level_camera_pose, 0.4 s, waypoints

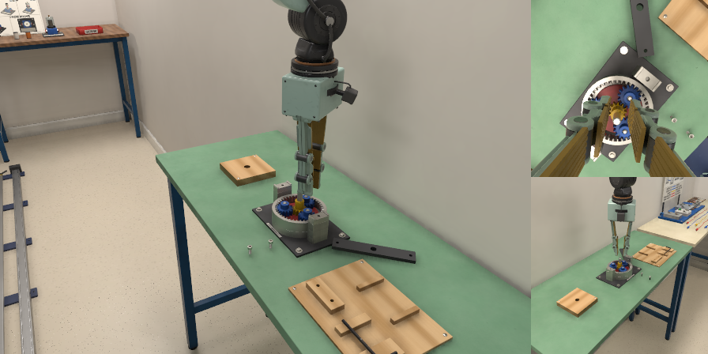R 97 452 823, 1 100 0, -52 1 -86, 26. Base. Camera 575, 0 47 88, 100 0 0
R524613456501600500448501414026 B500500500

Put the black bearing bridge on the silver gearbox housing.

R546617441501600500461501408037
